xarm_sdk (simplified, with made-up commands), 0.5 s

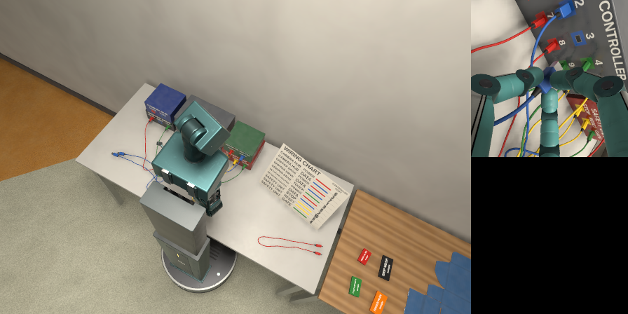R 305 280 952, 81 6 -59, 37 -82 43, 12, tips 0 -16 152, 9 5 149, -14 8 152. Base. Camera -345 -269 2449, 44 16 -88, 47 -88 8
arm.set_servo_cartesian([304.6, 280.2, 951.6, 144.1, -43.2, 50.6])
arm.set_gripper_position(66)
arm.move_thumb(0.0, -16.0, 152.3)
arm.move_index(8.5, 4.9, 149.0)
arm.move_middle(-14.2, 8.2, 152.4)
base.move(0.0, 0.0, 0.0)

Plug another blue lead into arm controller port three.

arm.set_servo_cartesian([332.0, 281.6, 923.5, 145.8, -43.6, 45.7])
arm.set_gripper_position(0)
arm.move_thumb(0.0, -8.0, 148.3)
arm.move_index(6.4, 4.1, 148.5)
arm.move_middle(-6.0, 2.1, 148.1)
